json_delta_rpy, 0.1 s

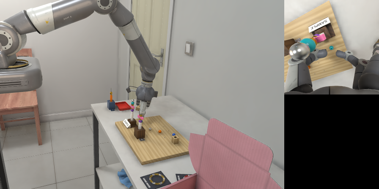R 645 7 63, -8 6 -99, 47 88 1, 24, tips 0 -25 158, 30 124 157, 0 22 160, -30 125 157. Base. Camera 148 -997 602, 41 84 -35, 90 -42 5

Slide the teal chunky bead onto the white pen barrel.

{"arm": {"position": {"x": 0.4, "y": 0.5, "z": -3.7}, "rotation": {"roll": -0.2, "pitch": 0.0, "yaw": 0.9}}}
